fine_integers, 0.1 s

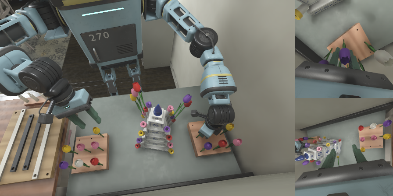R 523 -133 392, 32 22 -92, -5 -97 -25, 52. L 610 335 153, 0 0 -100, -53 85 0, 27. Base. Camera 763 27 853, -52 11 -85, 26 97 -3
52313,-13255,39211,-28565,1300,-4676,5233,61004,33509,15286,-8560,30177,-5,2699,0,0,0

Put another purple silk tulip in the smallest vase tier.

52294,-13248,39242,-28568,1301,-4682,5233,61004,33507,17887,-8561,30178,19,2617,-16,19,2
